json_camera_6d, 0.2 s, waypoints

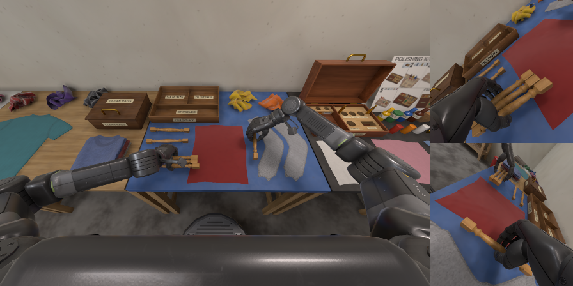R 198 -19 703, 0 58 82, -100 -5 3, 15, tips 16 32 124, 21 62 125, 4 61 124, -12 59 122, -28 60 109. L -183 85 632, 0 58 82, -3 82 -58, 55, tips 15 -16 124, 21 -87 127, 4 -85 125, -13 -85 122, -28 -84 109. Base. Head 0 54. Camera 623, 0 -58 -82
{"right": {"position": [0.198, -0.019, 0.703], "rotation": [-0.057, 0.816, -0.576, -0.998, -0.047, 0.031], "gripper": 0.015, "thumb": [0.016, 0.032, 0.124], "index": [0.021, 0.062, 0.125], "middle": [0.004, 0.061, 0.124], "ring": [-0.012, 0.059, 0.122], "little": [-0.028, 0.060, 0.109]}, "left": {"position": [-0.183, 0.085, 0.632], "rotation": [0.999, 0.027, -0.020, -0.033, 0.817, -0.576], "gripper": 0.055, "thumb": [0.015, -0.016, 0.124], "index": [0.021, -0.087, 0.127], "middle": [0.004, -0.085, 0.125], "ring": [-0.013, -0.085, 0.122], "little": [-0.028, -0.084, 0.109]}, "base": [0.000, 0.000, 0.000], "head": [0.000, 0.951]}

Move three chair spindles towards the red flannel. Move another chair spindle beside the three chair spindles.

{"right": {"position": [0.202, -0.024, 0.696], "rotation": [-0.100, 0.812, -0.575, -0.995, -0.083, 0.057], "gripper": 0.000, "thumb": [0.015, 0.044, 0.120], "index": [0.021, 0.056, 0.123], "middle": [0.004, 0.058, 0.123], "ring": [-0.012, 0.057, 0.121], "little": [-0.028, 0.060, 0.109]}, "left": {"position": [-0.150, 0.074, 0.640], "rotation": [0.999, 0.028, -0.020, -0.034, 0.818, -0.575], "gripper": 0.040, "thumb": [0.014, -0.028, 0.122], "index": [0.021, -0.086, 0.127], "middle": [0.004, -0.076, 0.125], "ring": [-0.013, -0.084, 0.122], "little": [-0.028, -0.085, 0.109]}, "base": [0.000, 0.000, 0.000], "head": [0.000, 0.950]}
